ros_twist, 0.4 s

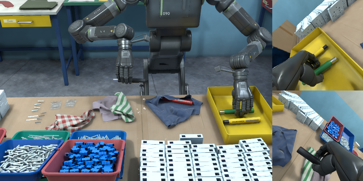R 412 -241 141, 8 1 -100, 100 -1 8, 18, tips 15 26 125, 21 60 125, 4 60 125, -13 59 122, -28 57 109. L 506 245 24, 0 0 -100, -100 0 0, 33, tips 15 -23 125, 21 -71 126, 4 -70 126, -13 -71 121, -28 -73 109. Base. Camera 1562 -225 808, -85 1 -53, 2 100 -1

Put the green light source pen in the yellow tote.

right_twist: {linear: {x: 0.000, y: 0.000, z: 0.000}, angular: {x: 0.00, y: 0.00, z: 0.00}}
right_gripper: {position: 0.004}
right_thumb: {thumb_x: 0.000, thumb_y: 0.000, thumb_z: 0.000}
right_index: {index_x: 0.000, index_y: 0.000, index_z: 0.000}
right_middle: {middle_x: 0.000, middle_y: 0.000, middle_z: 0.000}
right_ring: {ring_x: 0.000, ring_y: 0.000, ring_z: 0.000}
right_little: {little_x: 0.000, little_y: 0.000, little_z: 0.000}
left_twist: {linear: {x: 0.001, y: -0.002, z: 0.103}, angular: {x: 0.00, y: 0.00, z: 0.00}}
left_gripper: {position: 0.029}
left_thumb: {thumb_x: 0.001, thumb_y: -0.005, thumb_z: 0.000}
left_index: {index_x: 0.000, index_y: 0.006, index_z: 0.000}
left_middle: {middle_x: 0.000, middle_y: 0.005, middle_z: 0.000}
left_ring: {ring_x: 0.000, ring_y: 0.002, ring_z: 0.000}
left_little: {little_x: 0.001, little_y: 0.003, little_z: 0.000}
cmd_vel: {linear: {x: 0.000, y: 0.000}, angular: {z: 0.000}}
